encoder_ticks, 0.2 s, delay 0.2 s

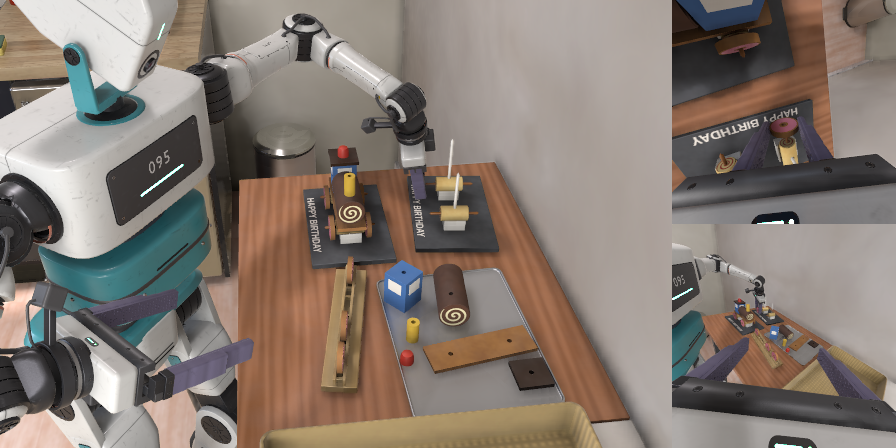R joints 28 50 15 112 -61 92 -35, 400 -222 319, 21 91 -35, 98 -21 4, 128. L joints 96 91 -105 111 -113 89 -131, 352 560 46, 0 36 -93, -45 83 32, 51. Torso joints 372. Base. Camera 846 -671 929, -40 69 -60, 87 49 -2
2372,2613,2223,3325,1355,3096,1652,128,3142,3080,850,3309,759,3061,554,51,372,0,0,2048

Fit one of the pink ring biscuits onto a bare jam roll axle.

2371,2613,2224,3325,1355,3096,1652,128,3137,3056,852,3271,761,3056,542,49,372,0,0,2048
